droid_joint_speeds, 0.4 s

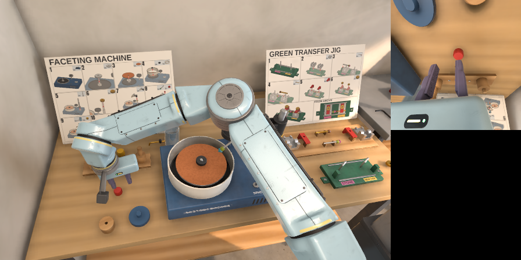R joints 78 68 68 87 -92 89 56, 472 -398 62, -6 0 -100, 99 15 -6, 34. Torso joints 477. Base. Camera 344 29 690, -16 -69 -71, -98 19 4

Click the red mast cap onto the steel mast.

[-0.03, 0.09, 0.01, -0.07, 0.01, -0.10, -0.16, 0.53, 0.000, 0.000, 0.000, 0.000]
